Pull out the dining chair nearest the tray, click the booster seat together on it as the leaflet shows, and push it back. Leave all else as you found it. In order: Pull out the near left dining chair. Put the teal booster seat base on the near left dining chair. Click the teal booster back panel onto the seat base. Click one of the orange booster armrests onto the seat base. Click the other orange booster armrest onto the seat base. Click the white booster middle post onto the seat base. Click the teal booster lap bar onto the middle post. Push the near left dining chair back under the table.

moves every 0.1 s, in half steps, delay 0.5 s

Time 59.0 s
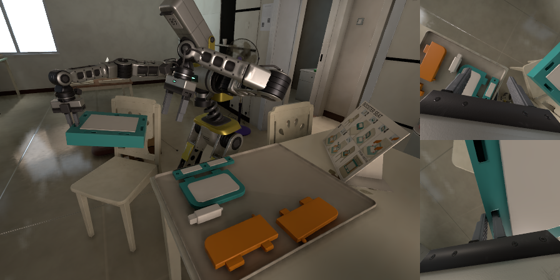C527 R354598473500600500598500518013e394544533 L468566426472593476435500576080e550537423

R500494500
E490504
E464515
E433529
E410539
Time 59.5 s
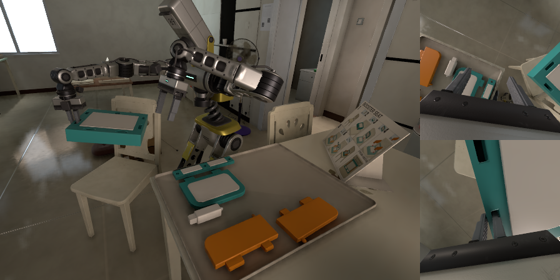C527 R351598480500600500599500514013e394544538 L463566428470593477439500579080e545537421

E408540
E427531
hold
hold
hold
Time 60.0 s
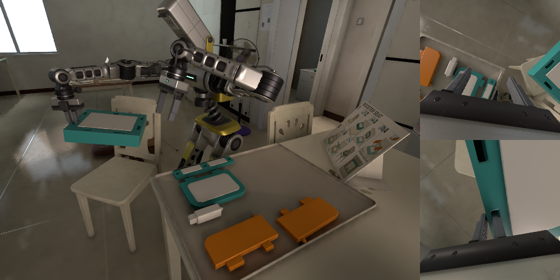C527 R350598479500600500599500514013e398545532 L463566428470593477439500579080e545537421

hold
hold
hold
hold
R514498512503484492500
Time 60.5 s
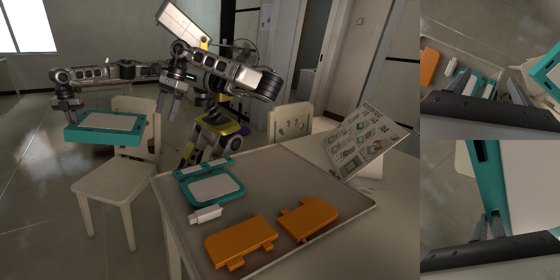C527 R350598479500600500599500514013e398545532 L463566428470593477439500579080e545537421

R516500517503468492500
R515502521501452492500
R515504521502444490500
R516506525503440492500
R518512527505440495500
R519516533505442495500e475494555
R522522540507442493500e479498557 Le500502502
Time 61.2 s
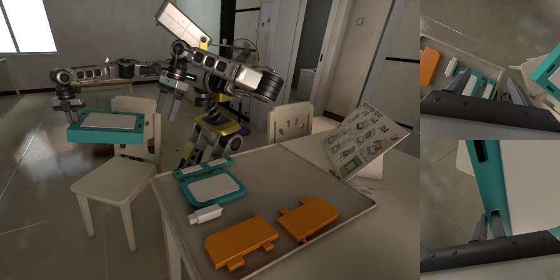C527 R350599480500600500597500526013e395544536 L463566428470593477439500579080e545537421

R525526546509442493500e482502554
R525532548511440496500e486506552 Le498506502
R528532553507440497500e489504557
R531540561509440495500e488510563 Le496506501
R532540566509440497500e494508562
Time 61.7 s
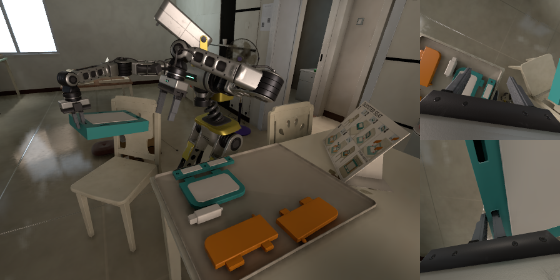C527 R354603485501600498567501574013e387544550 L463566428470593477439500579080e545536421

R536548570510440500500e496516566
R537546575508442501500e497508570
R538554579510444504500e501512569
R538556581511446506500e506512568
R538554579509448505500e508512564
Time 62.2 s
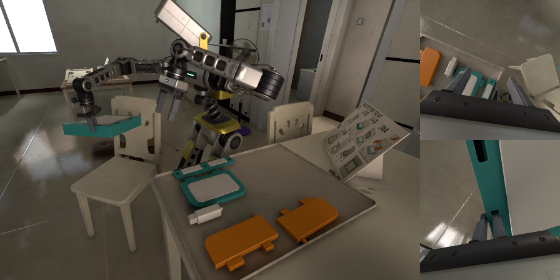C527 R361613499503600497514502599013e382546568 L463566428470593477439500579080e545536420

R538554579508450503500e511508562
R540556579507454505500e513508561
R538556579507456507500e515508559
R538554579507458505500e517508557
R538554579507460505500e518508553
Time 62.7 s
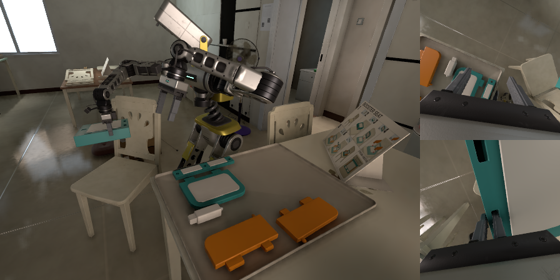C527 R371629519503600499458502591013e382552587 L463566428470593477439500579080e545538420

R536556579505462507500e523508550 Le501494504
R533562572505464507500e518514541
R529570563505468507500e512518524
R519584546503478507500e504526503
R510592526503488507500e494532477
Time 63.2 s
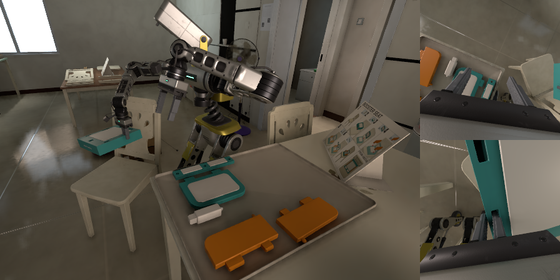C527 R382645541503600501421502562013e386557604 L463565428470593477439500579080e545537420

R504596513e492544462
R499592504e495548457
R498574502e499542465
R496552499e502530476
R494524499e503516492
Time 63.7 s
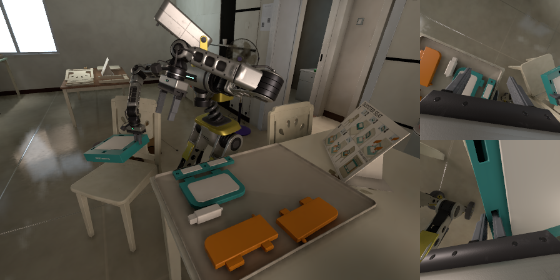C527 R391666559504600502406503534013e390562611 L463566428470593477439500579080e545537421

Re501502504
R494494501500500510500e501494508
R496494501498498512500
R496496501498498512500
R496494499498500510500
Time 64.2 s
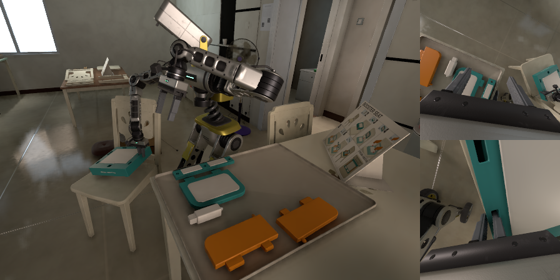C527 R392689560505600503405504532013e388575600 L463566428470593477439500579080e545537421

R496494499498500510500
hold
R496496501
R498500502
R494514499498500510500
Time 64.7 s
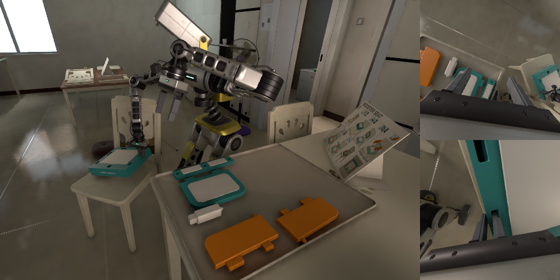C527 R392690560501600502405501531013e389576600 L463566428470593477439500579080e545537421

R490528498
R490534500
R492532501
R494528501
R496526501
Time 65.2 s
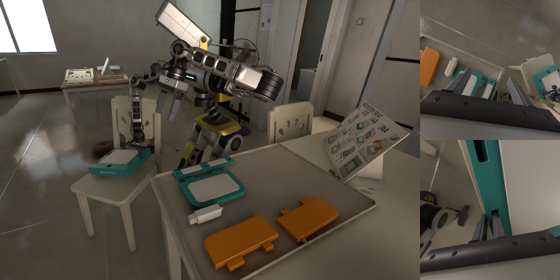C527 R392691560501600501405501531013e389576600 L463566428470593477439500579080e545537421

R498528502501500504500
R498528500
R498526502
R498524502
R496522501
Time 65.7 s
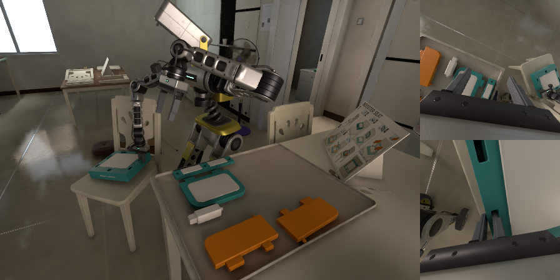C527 R391700560499600499405499530013e390582596 L463566428470593477439500579080e545537421

R496516499
R496508499
hold
hold
hold
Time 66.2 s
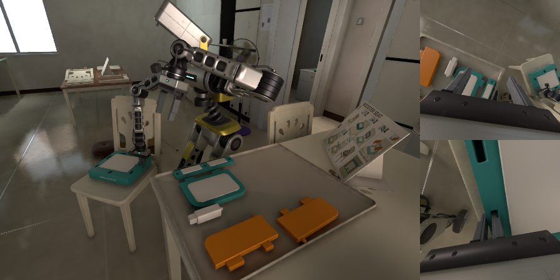C527 R391708560499600499405499530010e392588591 L463566428470593477439500579080e545537421

R500496500501500506500
hold
hold
hold
hold
R496498499501500504510
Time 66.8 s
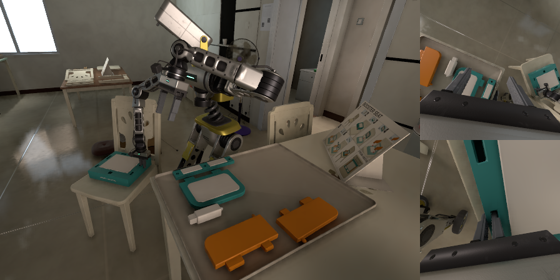C527 R391710560499600499405499530009e393589591 L463566428470593477439500579080e545537421

R496500499500500498504
R496502501
hold
L500500500500500500494
R500488500500500500500 L504514503504492501500
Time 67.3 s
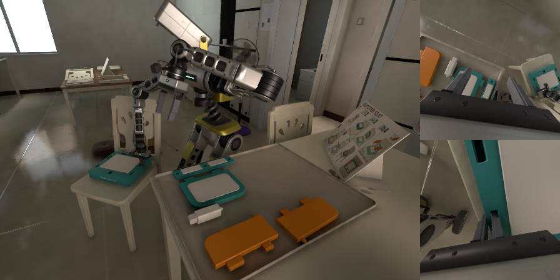C527 R391710560498600499405498530009e393589591 L463566428470593477439500579080e545537421

R496468501500502498500 L511534508510478500482
R496442501 L519558511516462499500
R496418501 L524576514521450497495
R496402497 L526584516523446497500
R501398496500500498504 L527586518523442497500
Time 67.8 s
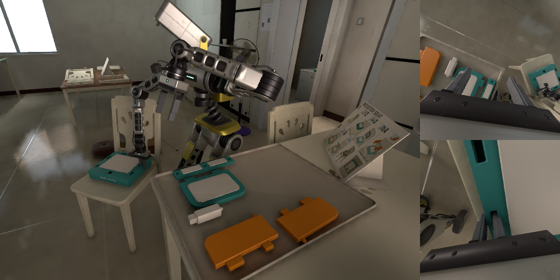C527 R391710560499600499405499530013e393589590 L463566428470593477439500579080e545537421

R502400490499500496500 L527586518521442495500
R501402480497502493510 L527586518521442495500
R499404469496502489500 L527588518519440495500
R500406462494502487507 L527586518517440493500e504514501
R501408458494504485500 L527584518516440490500e498514498
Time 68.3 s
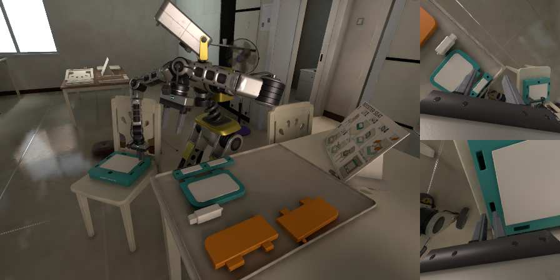C527 R390692560500600499405500531013e389577599 L468582431479596482415491551057e547542421

R499410455494504485504 L526582518514442490500e496516497
R500424462494502487500 L524572516509450491500e492516497
R500442472495502491500 L517554511507460493500e494512497
R501466482497502493500 L511532508505476497500e496506499
R501486492
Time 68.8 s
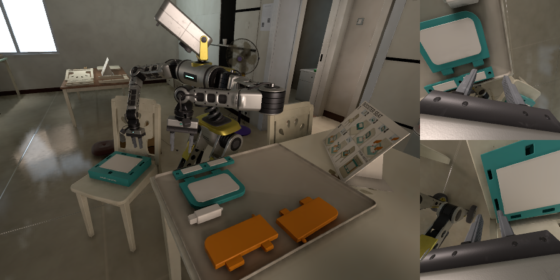C527 R390666554506600495406507532032e389562609 L475606436491599493401491495057e549548421

L500502500
L500500500500500500500
hold
R500500500500500500504
R499486492498500498500 L500514500
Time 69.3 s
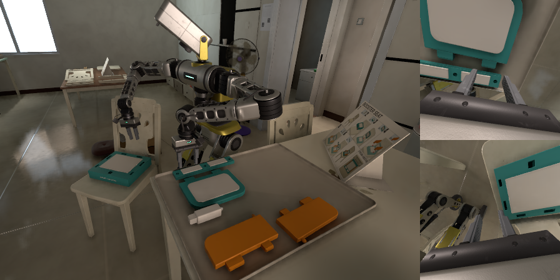C527 R390648545516598490408518534036e389556611 L481623440500600500411500455057e548551420

R499464480497502495504 L502536498
R499438467495504491500 L504552499500500498500
R501418458496504487500 L502556498
R499408451494504485500 L500556500
R499406451494504485500e490474484 L500552500
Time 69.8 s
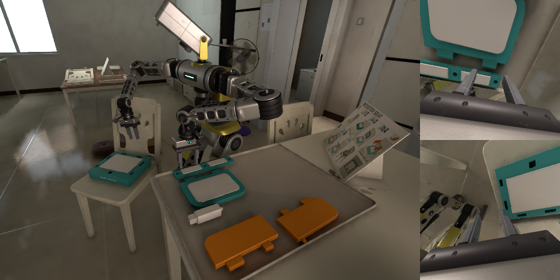C527 R390647544516598490408519534040e389556611 L481624440500600500411500455057e548551420

R498418459494504487500e493474481 L500542500
R499438469496502489500 L500528498
R501464482497500493500 L500514500
R499486492
hold
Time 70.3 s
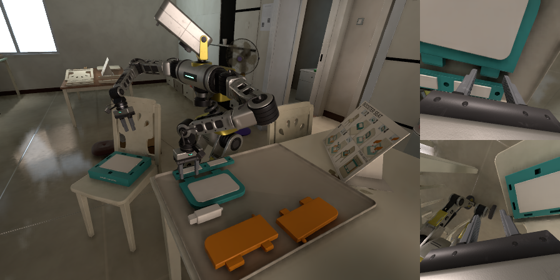C527 R390627534526595485412530536044e388552610 L481638440501600500411501454057e545555419

L500500500500500500460
L500500500500500500460
L500500500500500500460
L500500500500500500490
L500500500500500500490
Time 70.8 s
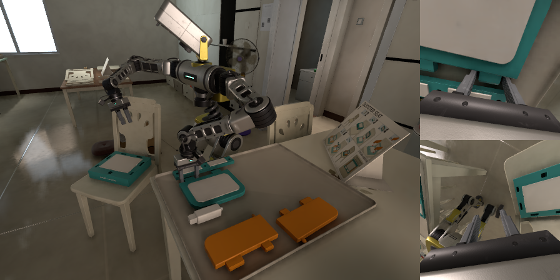C527 R390615528532593482414536537044e387548607 L481643440501600500411501455057e542557419

L500500500500500500490
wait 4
R499484494499502496500 L500478500
R498468486499502494500 L500454500
R497452477497502493500 L500432500500500498500
R498442473495504491500 L498420502500504498500
R496434471496504489500 L488414510501518504500
R494432471496502489500e494480477 L479420521502534510500e506476501
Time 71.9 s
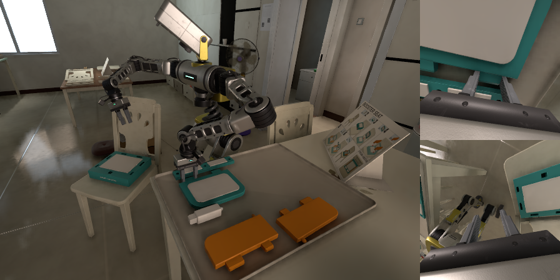C527 R390616528532593482414536537044e387548607 L481643440501600500411501455044e542557419

R492430470496502489500e494476475 L469444530502548514500e495482495
R492428472496502489500e495478477 L464468535504556515500e483490493
R490428476495502491500e495480477 L462478539503560517500
R487428478497502491500e496480475 L462478537501560518500
R485428479497502491500e496480473 L462476537499558520500
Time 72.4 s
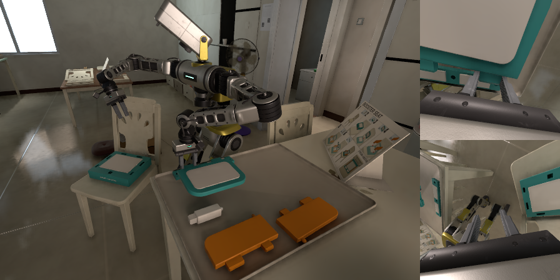C527 R389602522538590478419544538044e386546604 L480625441499600501408499460044e548552420

R485428481495502491500e496488475 L462476537497558522500
R482426483495502491500e494492471 L462478539494558523500
R482428483497502491500 L462478539494556523500
R482430483497502491500 L462476537492556525500
R482428485497502491500 L462476537490556525500
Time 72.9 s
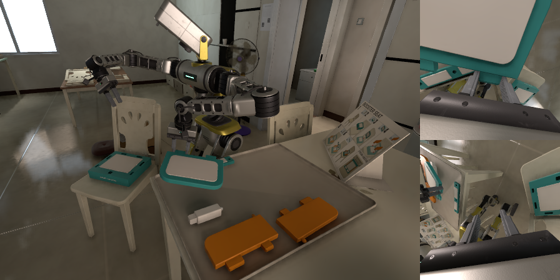C527 R386582515546585474424553538044e384540597 L471615450485599508402484511044e545549419

R482428485497502491500 L462476537488554526500
R480428485497502491500e504470460 L462476535486552528500
R482428485495502491500e505466456 L464476537485552530500
R482428483495502491500e509470453 L464476537485552530500
R487430478497502491500e511472443 L462476537483552532500
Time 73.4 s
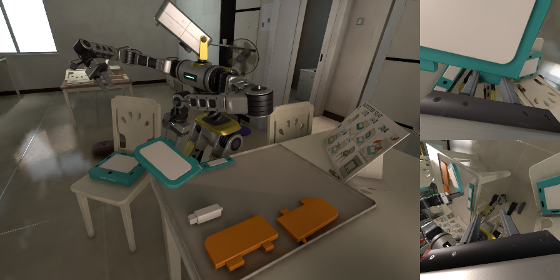C527 R382562510552580470429560537044e383536589 L460609461470594516428466561044e540548418

R496438473497502491500e513474443 L462476537481550533500
R517478468497502493500e502494472 L464476537479548533500
R534518467499502496500e492522501 L462474537476546535500
R539540474 L462474537476546535500
R538542478 L466476533479544533500
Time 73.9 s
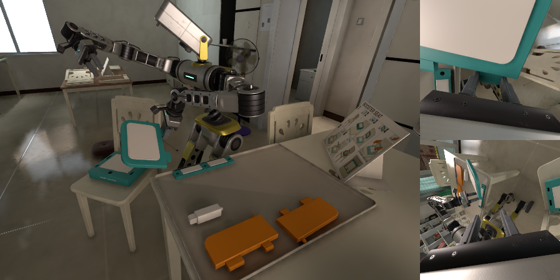C527 R376542506558574467435567536044e385528578 L450603471456587524478463590044e533548417

R531534483 L474480526482534527500e478494501
R520524489 L481486519487524520500e482492501
R511514496 L488492510494512511500
R504504499
L500500500500500502500
